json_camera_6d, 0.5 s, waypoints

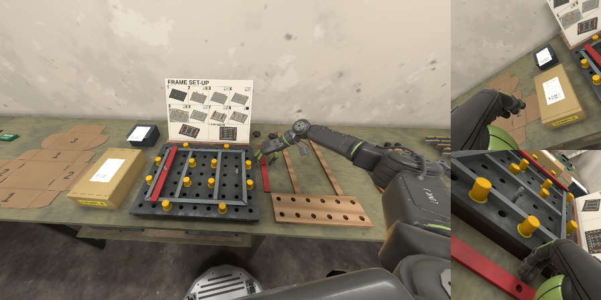R 188 61 710, -6 72 69, -100 -8 0, 34, tips 15 23 124, 24 71 125, 6 72 125, -10 40 66, -21 39 59. L -473 65 235, 0 71 71, 18 70 -70, 96, tips 15 12 123, 21 -106 124, 4 -106 125, -13 -107 122, -28 -104 102. Base. Head -10 45. Camera 1391, 0 -71 -71
{"right": {"position": [0.188, 0.061, 0.710], "rotation": [-0.054, 0.688, -0.724, -0.997, -0.079, -0.001], "gripper": 0.034, "thumb": [0.015, 0.023, 0.124], "index": [0.024, 0.071, 0.125], "middle": [0.006, 0.072, 0.125], "ring": [-0.010, 0.040, 0.066], "little": [-0.021, 0.039, 0.059]}, "left": {"position": [-0.473, 0.065, 0.235], "rotation": [0.984, -0.123, 0.125, 0.176, 0.695, -0.697], "gripper": 0.096, "thumb": [0.015, 0.012, 0.123], "index": [0.021, -0.106, 0.124], "middle": [0.004, -0.106, 0.125], "ring": [-0.013, -0.107, 0.122], "little": [-0.028, -0.104, 0.102]}, "base": [0.000, 0.000, 0.000], "head": [-0.176, 0.784]}

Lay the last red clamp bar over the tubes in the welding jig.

{"right": {"position": [0.194, 0.068, 0.716], "rotation": [-0.056, 0.687, -0.724, -0.998, -0.056, 0.025], "gripper": 0.034, "thumb": [0.015, 0.023, 0.124], "index": [0.023, 0.070, 0.126], "middle": [0.006, 0.072, 0.125], "ring": [-0.010, 0.040, 0.066], "little": [-0.021, 0.039, 0.059]}, "left": {"position": [-0.473, 0.065, 0.234], "rotation": [0.984, -0.126, 0.125, 0.177, 0.694, -0.697], "gripper": 0.096, "thumb": [0.015, 0.012, 0.123], "index": [0.021, -0.106, 0.124], "middle": [0.004, -0.106, 0.125], "ring": [-0.013, -0.107, 0.122], "little": [-0.028, -0.104, 0.102]}, "base": [0.000, 0.001, 0.000], "head": [-0.163, 0.787]}
